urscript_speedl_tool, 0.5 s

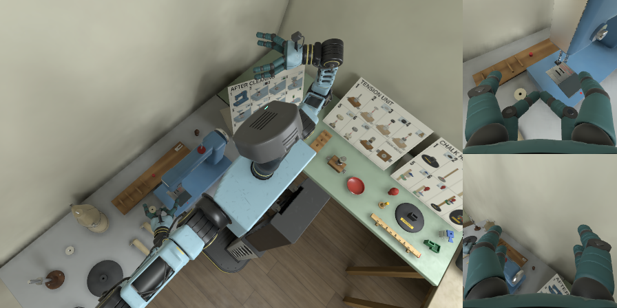R 168 670 625, -95 28 12, 9 -10 99, 112, tips 19 -66 131, 19 66 131, -19 66 131, -19 -66 131. L -156 1161 231, -15 58 80, 98 0 19, 112, tips 19 66 131, 19 -66 131, -19 -7 130, -19 7 131. Base. Camera 1290, 11 92 38, 99 -12 0

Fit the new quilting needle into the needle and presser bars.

speedl(in_tool([0.000, 0.000, 0.000, 0.00, 0.00, 0.00]), a=5) # right
rq_move(0) # right
set_thumb([0.000, 0.000, 0.000]) # right
set_index([0.000, 0.000, 0.000]) # right
set_middle([0.000, 0.000, 0.000]) # right
set_ring([0.000, 0.000, 0.000]) # right
speedl(in_tool([0.015, -0.069, 0.043, -0.20, -0.24, 0.16]), a=5) # left
rq_move(0) # left
set_thumb([0.000, 0.000, 0.000]) # left
set_index([0.000, 0.000, 0.000]) # left
set_middle([0.000, 0.000, 0.000]) # left
set_ring([0.000, 0.000, 0.000]) # left
set_base([0.000, 0.000, 0.000])
